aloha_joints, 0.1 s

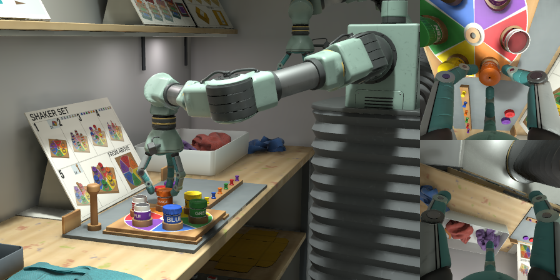R joints -27 133 28 114 -81 84 105, 408 -325 306, 0 0 -100, 0 100 0, 142, tips 0 -82 147, 71 41 147, -71 41 147. L joints 63 64 -68 98 -137 109 44, 467 407 80, 0 0 -100, 69 72 0, 50, tips 0 33 146, 28 -16 147, -28 -17 146. Torso joints 396. Base. Camera -368 1642 447, 49 -86 -16, -87 -50 0
[1.105, 1.109, -1.182, 1.717, -2.387, 1.898, 0.761, 0.35, 0.000, 0.033, 0.146, 0.028, -0.016, 0.147, -0.028, -0.017, 0.146, -0.466, 2.317, 0.496, 1.996, -1.416, 1.466, 1.834, 1.00, 0.000, -0.082, 0.147, 0.071, 0.041, 0.147, -0.071, 0.041, 0.147, 0.396, 0.000, 0.000, 0.000]

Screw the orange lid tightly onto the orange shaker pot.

[1.033, 1.094, -1.079, 1.719, -2.448, 1.960, 1.323, 0.35, 0.000, 0.032, 0.146, 0.029, -0.017, 0.147, -0.028, -0.016, 0.146, -0.466, 2.317, 0.496, 1.996, -1.416, 1.466, 1.834, 1.00, 0.000, -0.082, 0.147, 0.071, 0.041, 0.147, -0.071, 0.041, 0.147, 0.396, 0.000, 0.000, 0.000]
